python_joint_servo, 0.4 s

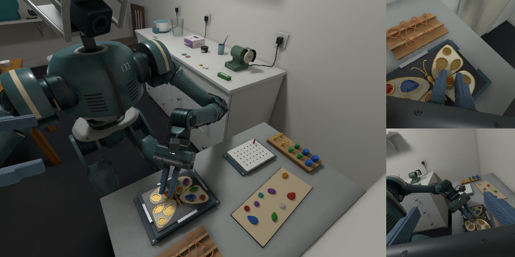R joints 46 49 5 107 -52 88 -24, 389 -229 1127, 11 97 -19, 99 -12 -6, 110. L joints 52 26 -55 116 -127 71 13, 454 -38 859, 37 -63 -69, -86 -50 -1, 15. Torso joints 265. Base. Camera 727 -182 1339, -57 51 -64, 67 74 0
right.servo_j([0.796, 0.857, 0.092, 1.864, -0.914, 1.528, -0.424])
right.gripper.move(0.110)
left.servo_j([0.914, 0.447, -0.968, 2.028, -2.219, 1.245, 0.228])
left.gripper.move(0.015)
torso.move(0.265)
base.move(0.000, 0.000, 0.000)

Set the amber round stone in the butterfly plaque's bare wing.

left.servo_j([0.885, 0.460, -0.980, 2.030, -2.236, 1.217, 0.215])
left.gripper.move(0.009)
